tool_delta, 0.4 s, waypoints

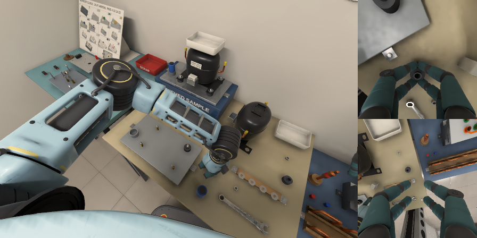R 436 344 95, -1 100 0, 63 1 -78, 24, tips 19 -20 131, 19 20 131, -19 20 131, -19 -20 131. L 122 560 175, 0 100 0, 90 0 44, 0, tips 19 8 130, 19 -7 130, -19 -8 130, -19 8 130. Base. Camera 1378, 0 80 59, 100 0 0

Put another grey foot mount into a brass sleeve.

R500500500500500500499t500500500i500501500m500500500r500500500 L505498474t500497498i500505498m500505498r500494498 B500500500
